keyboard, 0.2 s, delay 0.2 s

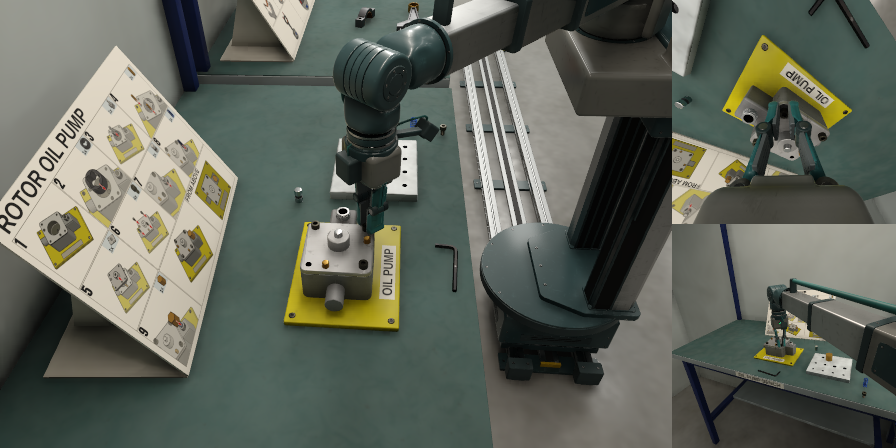R 31 531 600, 0 100 1, 55 1 -83, 11. Base. Camera 1477, -2 67 74, 100 3 0

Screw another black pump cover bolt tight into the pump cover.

> z15
